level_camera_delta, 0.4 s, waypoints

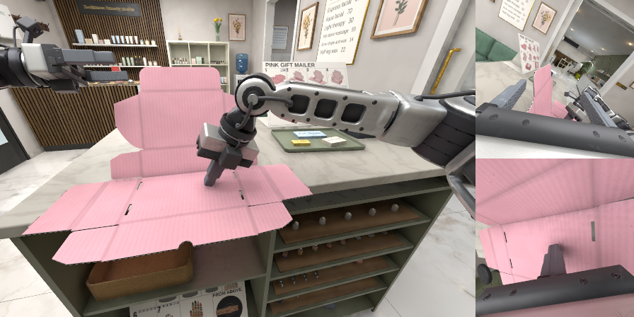R -62 224 339, -44 89 13, 87 39 29, 0. L -265 2 437, 93 0 36, 35 -29 -89, 106. Base. Head -12 27. Camera 1122, 0 45 89, 100 0 0

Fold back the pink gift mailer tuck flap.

R501505500500500498501 L537506526492499497502 B500500500
